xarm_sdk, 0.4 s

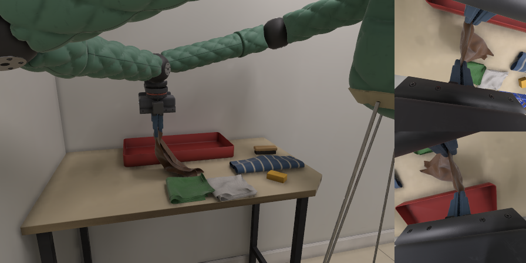R 771 189 162, -11 6 -99, 47 88 0, 2. L 690 233 162, 6 -3 -100, -47 -88 0, 3. Base. Camera -55 697 417, 73 -62 -28, -65 -76 0
right.set_servo_cartesian([771.1, 189.3, 161.6, -179.9, -7.3, 152.2])
right.set_gripper_position(17)
left.set_servo_cartesian([689.8, 233.0, 161.7, -180.0, -3.8, -27.9])
left.set_gripper_position(24)
base.move(0.0, 0.0, 0.0)

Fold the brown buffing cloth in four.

right.set_servo_cartesian([783.6, 212.6, 134.8, -180.0, -7.1, 152.2])
right.set_gripper_position(0)
left.set_servo_cartesian([701.3, 256.6, 135.5, -180.0, -3.9, -27.9])
left.set_gripper_position(0)
